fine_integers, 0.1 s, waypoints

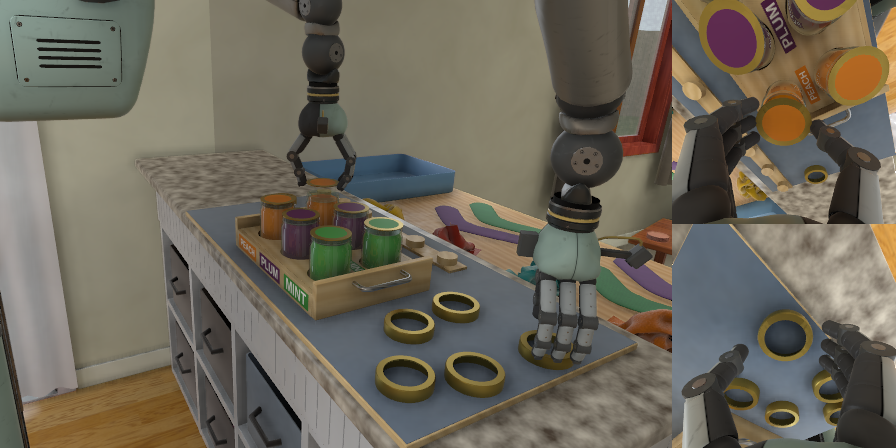R 554 -399 52, 0 1 -100, -66 -75 0, 85, tips 0 -52 145, 23 51 146, 0 51 147, -23 50 147. L 491 82 148, 2 -2 -100, -81 59 -3, 62, tips 0 40 145, 23 -36 147, 0 -39 147, -23 -36 146. Camera -21 -736 399, 52 78 -34, 84 -54 4
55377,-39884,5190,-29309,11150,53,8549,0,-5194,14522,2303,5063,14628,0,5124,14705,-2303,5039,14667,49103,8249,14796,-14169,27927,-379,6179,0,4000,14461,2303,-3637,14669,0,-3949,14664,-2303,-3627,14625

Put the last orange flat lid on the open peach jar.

55372,-39918,5170,-29267,11342,87,8639,0,-5219,14515,2303,5098,14626,0,5125,14705,-2303,5075,14665,49197,8218,13988,-14159,27921,-389,4692,0,3832,14420,2303,-3654,14662,0,-3748,14613,-2303,-3566,14662
